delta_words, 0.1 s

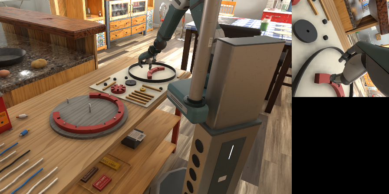R 23 522 1333, 16 92 37, -90 -2 43, 28, tips 15 17 124, 15 76 125, 6 44 74. Base. Camera 617, 2 49 87, 100 -5 0

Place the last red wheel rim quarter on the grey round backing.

R right 27 down 1 away 63 tipaway 2 cw 3 tipright 2t500500500i500500500m500500500 B500500500
